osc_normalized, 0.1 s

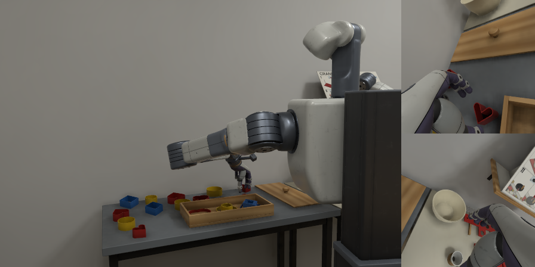R 556 -285 1141, 0 0 -100, 100 0 0, 96, tips 15 -12 123, 21 106 124, 4 106 125, -13 107 122, -28 104 102. L 615 172 864, 0 0 -100, -80 59 0, 60, tips 15 -9 124, 24 -84 125, 7 -84 125, -10 -40 66, -21 -39 59. Base. Camera -766 446 1281, 99 -5 -11, -6 -100 -3

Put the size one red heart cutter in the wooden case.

[0.000, 0.000, 0.000, 0.000, 0.000, 0.000, -1.00, 0.000, 0.000, 0.000, 0.000, 0.000, 0.000, 0.000, 0.000, 0.000, 0.000, 0.000, 0.000, 0.000, 0.000, 0.000, 0.001, 0.001, -0.051, 0.000, 0.000, 0.000, -0.05, 0.000, 0.000, 0.000, 0.000, 0.006, 0.000, 0.000, 0.006, 0.000, 0.000, 0.000, 0.000, 0.000, 0.000, 0.000, 0.000, 0.000, 0.000]
